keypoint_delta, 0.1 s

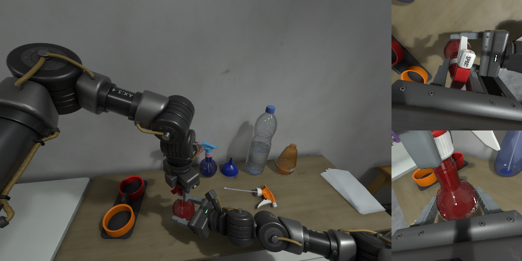R -44 560 338, -80 36 47, 50 -1 86, 76. L -43 465 335, -1 100 1, 69 1 -72, 32. Camera 630, 0 56 83, 100 0 0

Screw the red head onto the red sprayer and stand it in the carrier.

R501500500502499504497499495 L500500499481500527525501481
